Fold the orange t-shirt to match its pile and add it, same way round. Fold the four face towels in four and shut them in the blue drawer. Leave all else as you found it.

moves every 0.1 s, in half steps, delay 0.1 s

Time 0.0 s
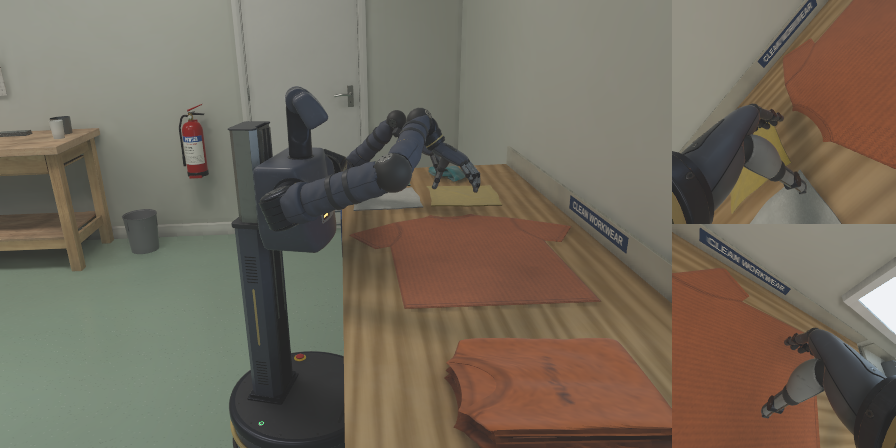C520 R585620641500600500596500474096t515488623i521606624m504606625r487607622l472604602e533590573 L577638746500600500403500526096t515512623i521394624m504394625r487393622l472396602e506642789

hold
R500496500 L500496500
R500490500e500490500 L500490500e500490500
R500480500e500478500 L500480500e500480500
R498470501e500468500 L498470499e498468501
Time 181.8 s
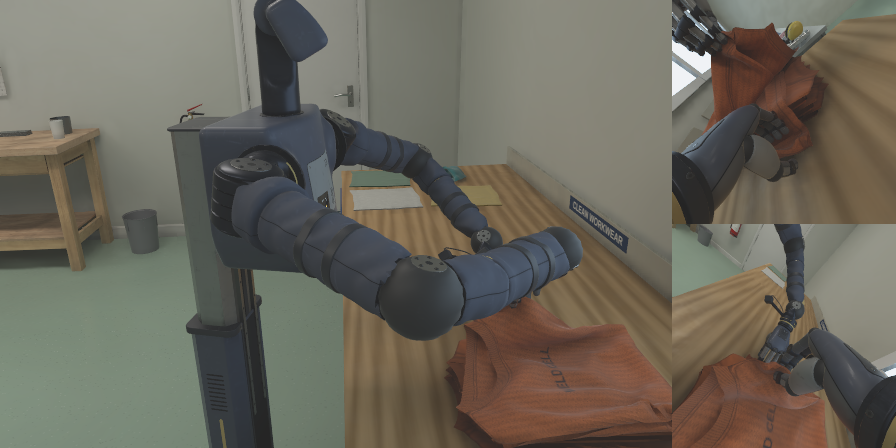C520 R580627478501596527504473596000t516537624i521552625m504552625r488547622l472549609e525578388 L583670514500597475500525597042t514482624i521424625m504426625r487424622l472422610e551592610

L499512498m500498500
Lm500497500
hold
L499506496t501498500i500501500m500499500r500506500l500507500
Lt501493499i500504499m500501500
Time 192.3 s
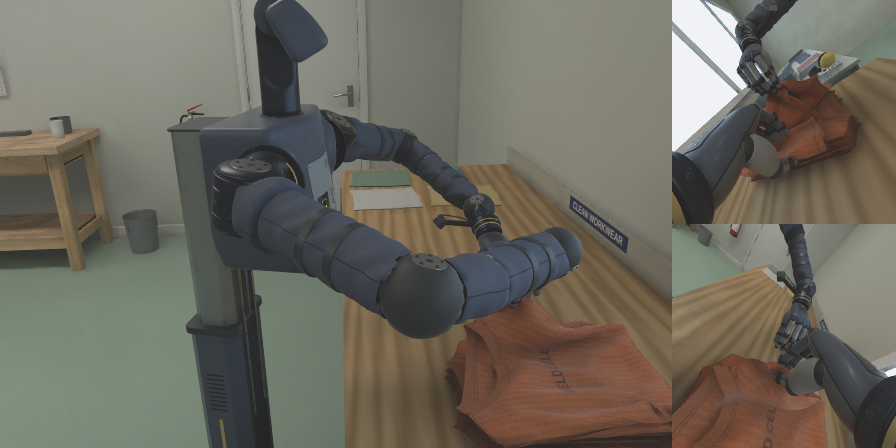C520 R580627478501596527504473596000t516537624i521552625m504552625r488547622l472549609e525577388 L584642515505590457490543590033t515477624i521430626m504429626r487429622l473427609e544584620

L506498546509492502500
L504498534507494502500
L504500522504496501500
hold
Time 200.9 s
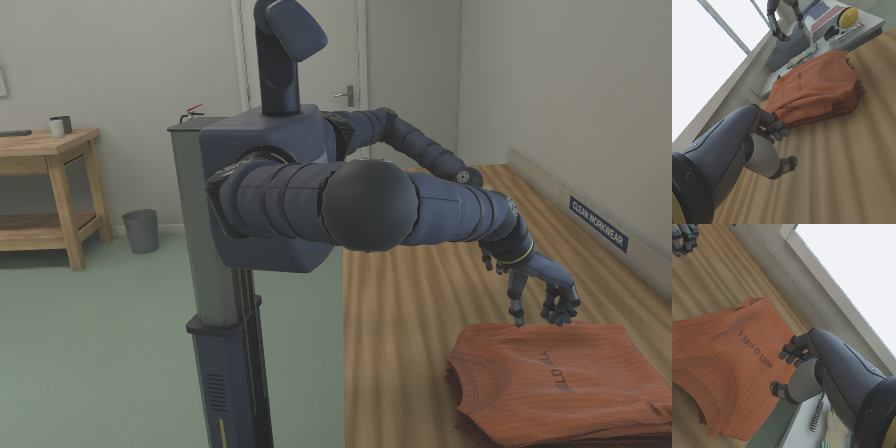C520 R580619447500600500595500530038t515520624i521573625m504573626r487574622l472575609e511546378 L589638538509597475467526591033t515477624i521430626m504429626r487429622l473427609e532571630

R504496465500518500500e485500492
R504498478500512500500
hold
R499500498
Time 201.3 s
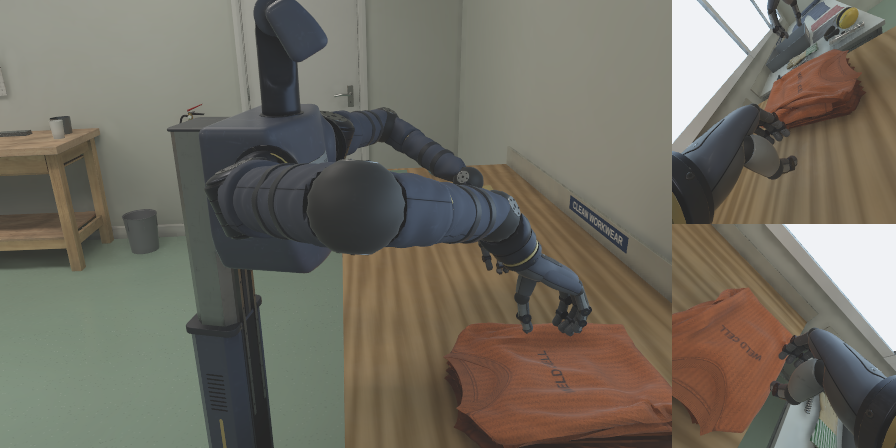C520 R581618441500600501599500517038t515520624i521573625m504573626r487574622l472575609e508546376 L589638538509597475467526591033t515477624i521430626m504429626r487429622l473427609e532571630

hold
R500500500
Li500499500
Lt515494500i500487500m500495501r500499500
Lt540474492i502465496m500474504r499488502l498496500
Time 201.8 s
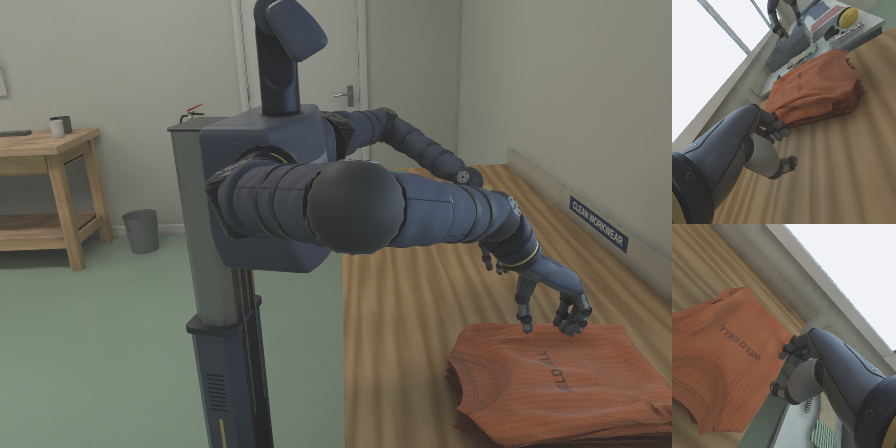C520 R581618440500600500598500517038t515520624i521573625m504573626r487574622l472575609e508546376 L589638538509597475467526591033t515477624i521429626m504429626r487429622l473427609e532571630

Lt551454477i504445485m500450499r497461498l495485498
Lt537440461i505444474m500437485r496443487l491468491
Lt502439455i503466480m500450479r496443476l490461482
Lt489461470i502485488m500472482r498464478l493470482
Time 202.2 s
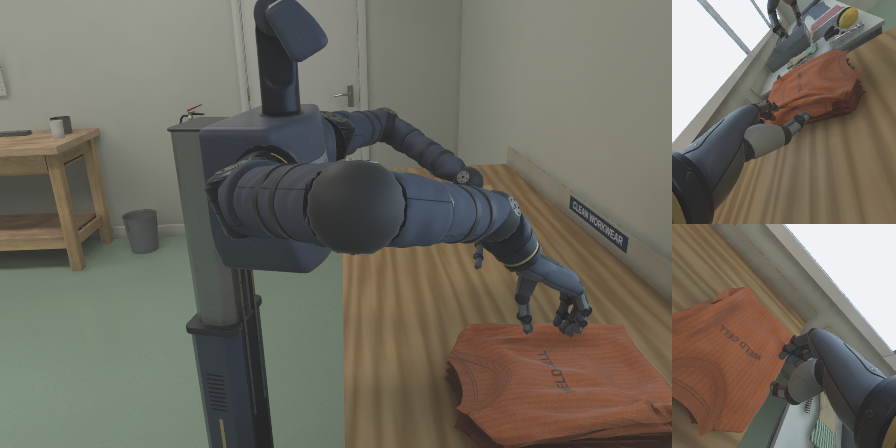C520 R581618441500600500598500517038t515520624i521573625m504573626r487574622l472575609e508546376 L589638538509597475467526591041t572426596i525368608m504371621r484381617l466404605e532571630

Lt490483487i501492492l497484487
Lt492496499m500491492r500495494l499493493
L500500500500498500500t496498500l499495494
L502500493499494498500i500499499m500495495
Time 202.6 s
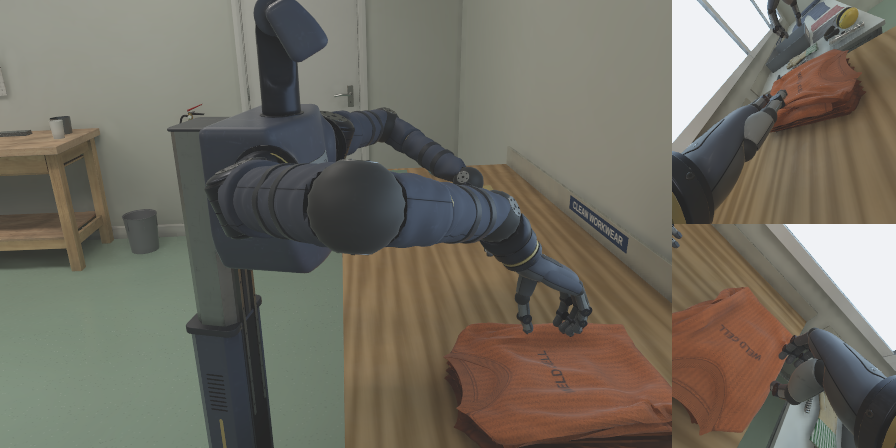C520 R581618441500600500598500517038t515520624i521573625m504573626r487574622l472575609e508546376 L589638538509597475467526591030t558398575i527357597m504349605r483356598l461380588e532571630

L506500486499490498500t498499499
L508502477499486498500
L509504468497482497500m501500500
L510504464496480495500m501500500
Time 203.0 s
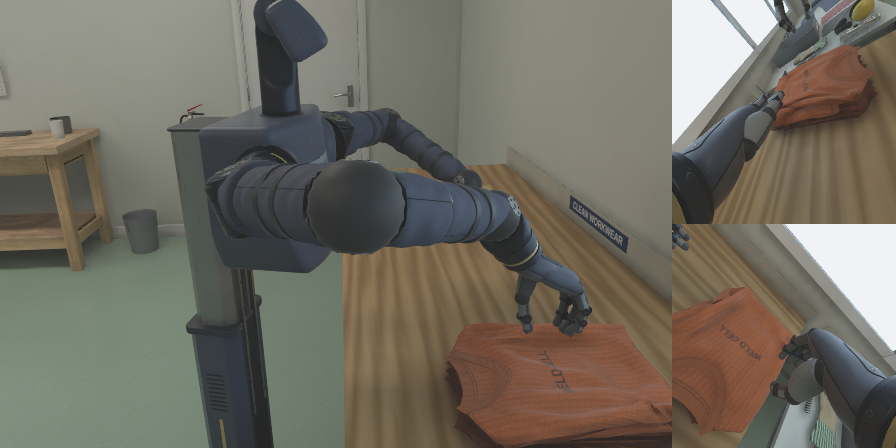C520 R581618441500600500598500517038t515520624i521573625m504573626r487574622l472575609e508546376 L591639534512596476460527587029t555396574i527356597m504348605r483356597l460377585e534571629

L509504466495478497500
L509504466495478497500m500500499
L510506464496478495500m500500499
L514510456496472493500m499500500
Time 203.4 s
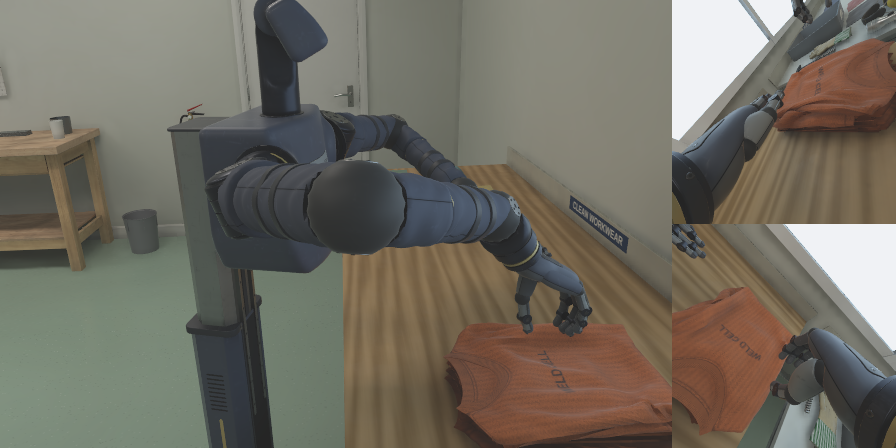C520 R581618441500600500598500517038t515520624i521573625m504573626r487574622l472575609e508546376 L593640527518595475447531579028t555396574i527356597m505351607r483356597l460377585e538575626

L517512451494466493500m500495494
L517512451492466494500
L515514452493466492500
L513518452493466492500m500501500
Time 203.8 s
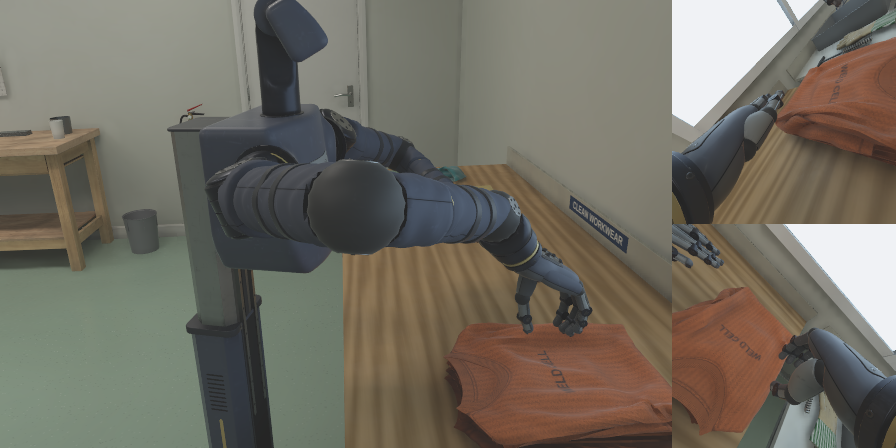C520 R581618441500600500598500517038t515520624i521573625m504573626r487574622l472575609e508546376 L597642516528593476432537563028t555396574i527356597m505349606r483356597l460377585e541589620

L512518450494466493500m500501500
L511520453496466493500
L509522453496466493500m500494493
L509524453496466495500
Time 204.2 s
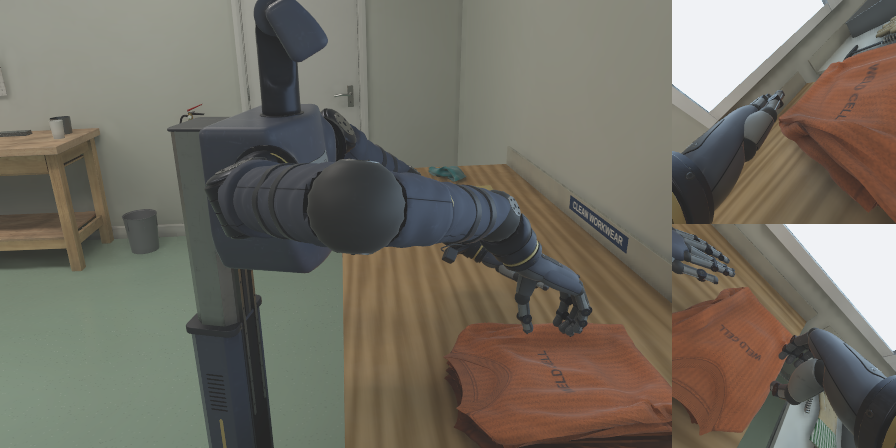C520 R581618441500600500598500517038t515520624i521573625m504573626r487574622l472575609e508546376 L600646506538590480420543542027t555396574i527356597m505353610r483356597l460377585e545606607

L509526453498468494500m500494493
L507530454500468494500
L506532457501468496500m500501500
L505532461501470496500
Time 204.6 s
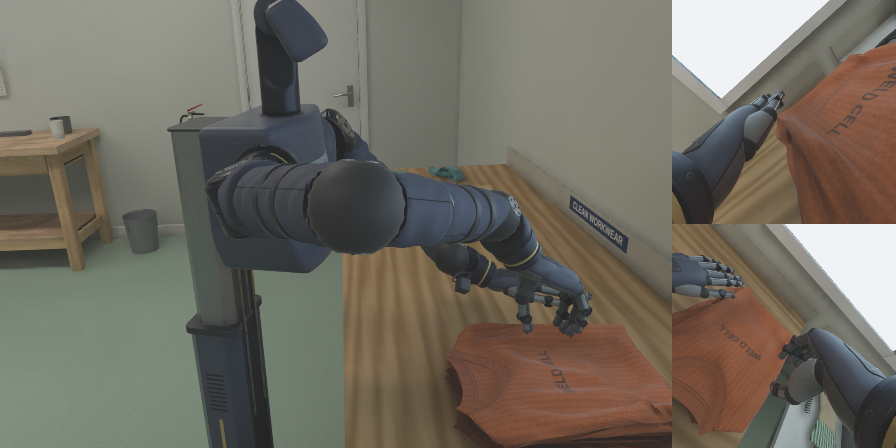C520 R581618441500600500598500517038t515520624i521573625m504573626r487574622l472575609e508546376 L602652496545589489414546520028t555396574i527356597m505349605r483356597l460377585e545621589

L503528468501476496500m500501500
L501518477499484498500m500495494
L500512487499490498500
L501510498
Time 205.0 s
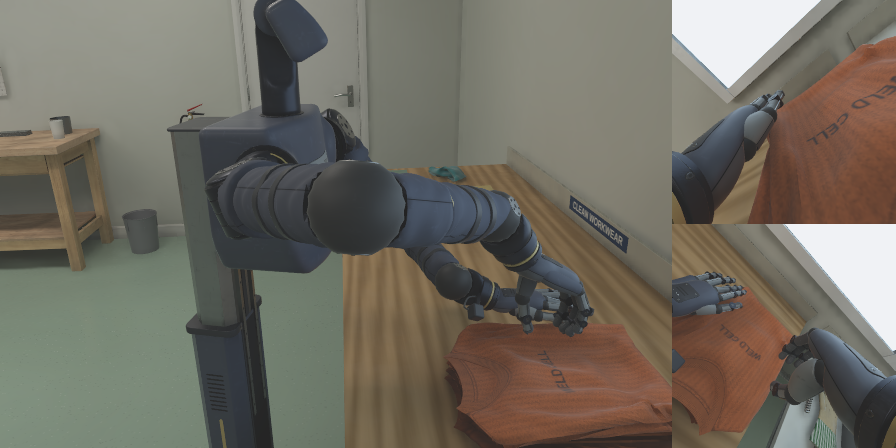C520 R581618440500600500598500517038t515520624i521573625m504573626r487574622l472575609e508546376 L603657491548588497413548505027t555396574i527356597m505352608r483356597l460377585e543629575

L500512500
L501518502m500496495
L498524501e500502500
L498528501e499502498
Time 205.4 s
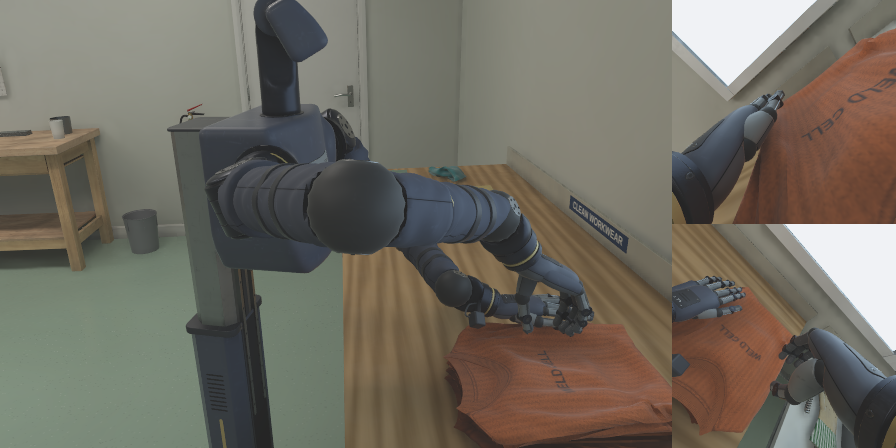C520 R581618441500600500598500517038t515520624i521573625m504573626r487574622l472575609e508546376 L603661490549587497413549505028t555396574i527356597m505350606r483356597l460377585e542630573

L500530500m500501500
L500530500m500497496
L500528500
L500526500
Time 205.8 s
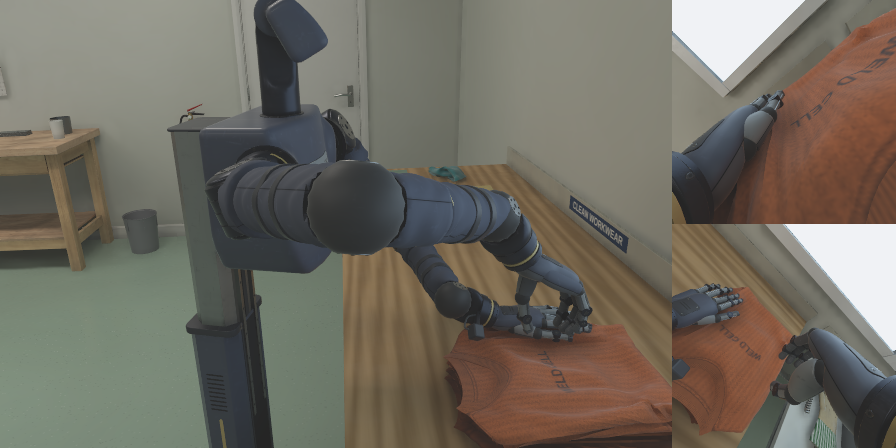C520 R581618441500600500598500517038t515520624i521573625m504573626r487574622l472575609e508546376 L603667490549587497413549505027t555396574i527356597m505351608r483356597l460377585e541631573

L500522500
L500516500m500501500
L500510500m500496495
Lm500496494
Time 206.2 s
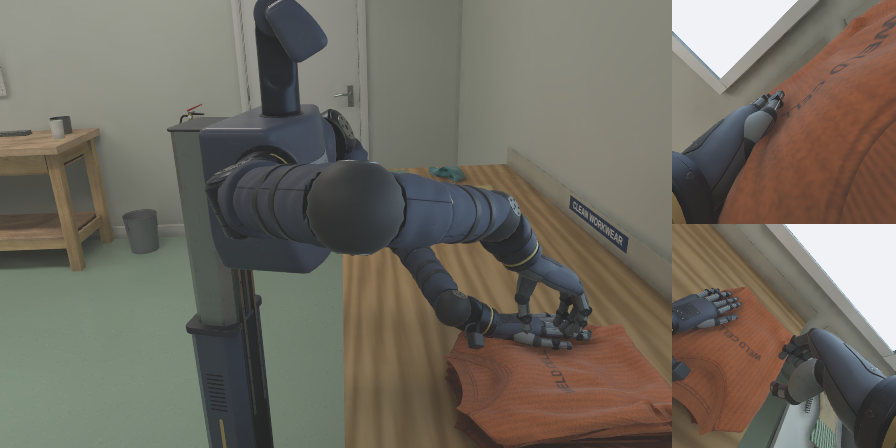C520 R581618441500600500598500517038t515520624i521573625m504573626r487574622l472575609e508546376 L603671490549587497413549505028t555396574i527356597m504350607r483356597l460377585e540632572

Lm500495492
Lm500499496
Lm500498496
Lm500498494
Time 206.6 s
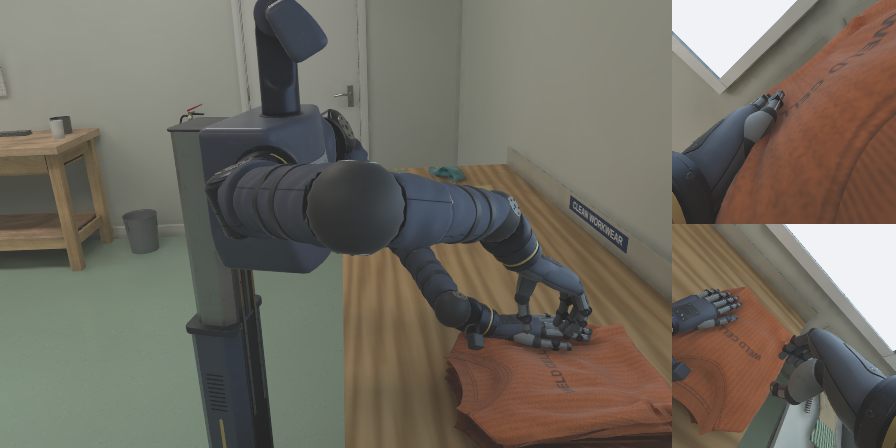C520 R581618441500600500598500517038t515520624i521573625m504573626r487574622l472575609e508546376 L603672490549587497413549505030t555396574i527356597m504347602r483355597l460377585e540632572

Lm500498497
Lt501500500m500501502
L500500500
Li500501500m500502504
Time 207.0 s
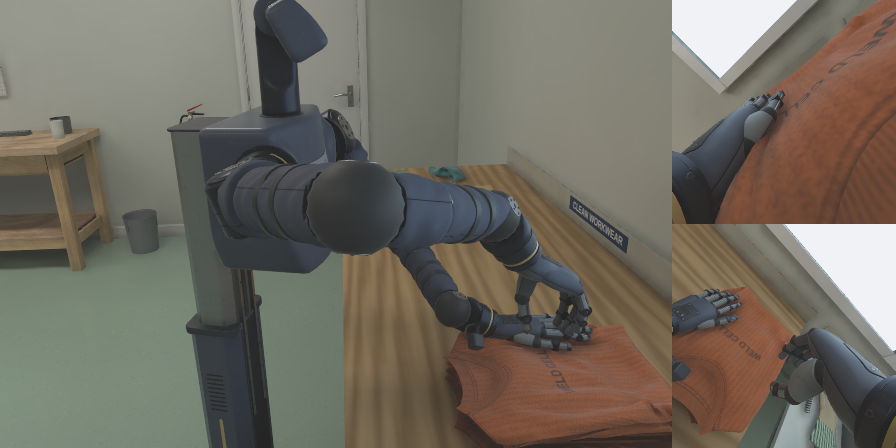C520 R581618441500600500598500517038t515520624i521573625m504573626r487574622l472575609e508546376 L603672490549587497413549505031t556396574i527356597m504345599r483355597l460377585e540632572

hold
Lt499500500
L500496500
L500488500
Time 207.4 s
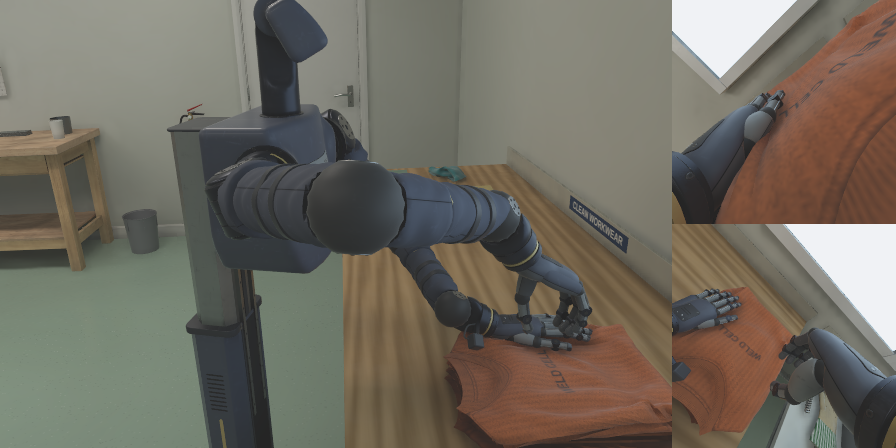C520 R581618441500600500598500517038t515520624i521573625m504573626r487574622l472575609e508546376 L603672490549587497413549505030t556396574i527357596m504346602r483355597l460377585e540632572

L500474500
L500458500t499499500e514488506
L501448502t500499500
L501444502501502502500
